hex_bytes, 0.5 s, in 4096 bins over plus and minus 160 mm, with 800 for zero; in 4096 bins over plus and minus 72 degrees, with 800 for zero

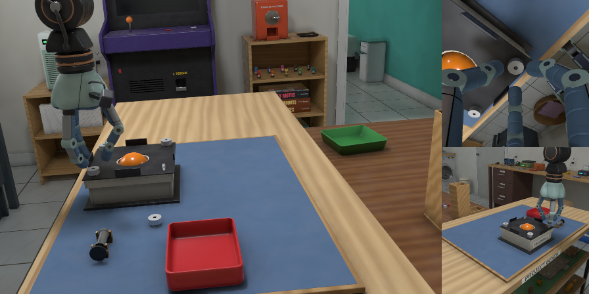R -244 283 756, 0 100 0, -98 0 -21, 31, tips 0 -24 147, 20 11 146, -20 11 147. Base. Camera 388, -2 35 94, 100 6 0

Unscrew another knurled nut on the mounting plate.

8107FE899800800807C74800800800800800800800800800800800800
